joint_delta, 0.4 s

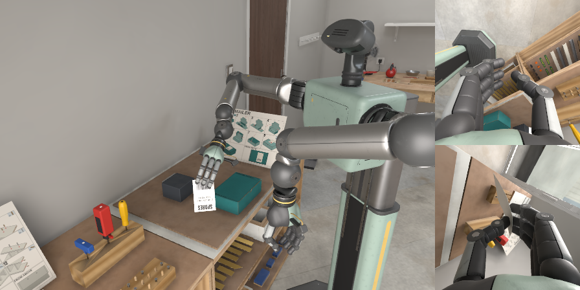R joints 98 64 -112 128 -21 -17 68, 553 -109 1079, 56 59 -58, 4 68 73, 0, tips 0 -3 141, 23 12 146, 0 9 144, -23 11 147. L joints 120 47 -122 127 -71 10 -15, 425 231 1034, -1 1 -100, 100 -3 -1, 11, tips 0 15 145, 23 -14 147, 0 -14 147, -23 -14 147. Torso joints 803. Base. Camera 801 835 1654, -28 -87 -40, -95 32 -3

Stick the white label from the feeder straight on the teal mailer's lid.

R500500500500500500500500t500516489i500500500m500480490r500500500 L500500500499500500499501t500500500i500500500m500500500r500500500 B494548401
